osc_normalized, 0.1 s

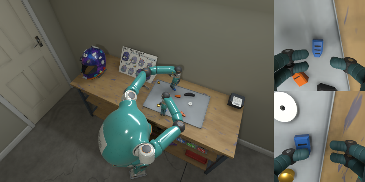R 375 176 819, -6 -9 -99, -53 -84 11, 33, tips 0 -25 129, 12 24 131, -12 25 131. L 592 416 857, 0 0 -100, 87 49 0, 34, tips 0 26 130, 12 -25 131, -12 -25 131. Base. Camera -24 -567 2211, 13 60 -79, 96 -27 -5

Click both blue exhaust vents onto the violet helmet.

[0.039, 0.019, 0.000, 0.000, 0.000, 0.000, 0.46, 0.000, 0.000, 0.000, 0.000, 0.000, 0.000, 0.000, 0.000, 0.000, 0.000, 0.000, 0.000, 0.000, 0.000, 0.000, 0.45, 0.000, 0.000, 0.000, 0.000, 0.000, 0.000, 0.000, 0.000, 0.000, 0.000, 0.000, 0.000]
